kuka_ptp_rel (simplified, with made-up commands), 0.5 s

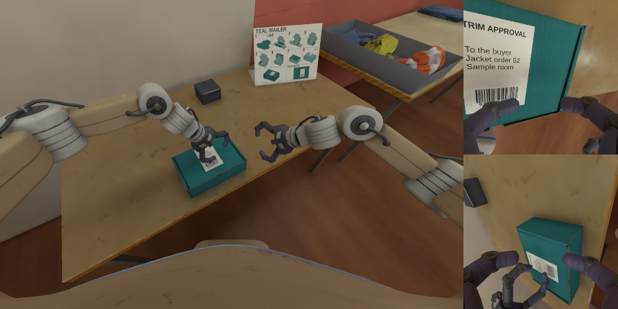R joints 47 33 -51 104 -59 -30 -79, 467 -96 158, 43 53 -73, -75 -23 -61, 49, tips 0 -33 131, 0 33 132. L joints 73 18 -84 80 -58 -12 -86, 463 42 114, 18 -43 -88, 61 -65 45, 47, tips 0 31 130, 0 -33 133. Torso joints 553. Base. Head 0 55. Camera 92 -1 631, 57 0 -82, 0 -100 0

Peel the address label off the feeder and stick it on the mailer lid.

R: PTP_REL {A1 -0.03, A2 0.02, A3 0.00, A4 -0.06, A5 0.06, A6 0.04, A7 -0.09}
R: GRIP(49.6)
L: PTP_REL {A1 1.31, A2 16.10, A3 4.78, A4 27.49, A5 -7.86, A6 -1.76, A7 12.60}
L: GRIP(44.3)
L: SET_index({index_x 0.0, index_y 1.8, index_z -1.1})
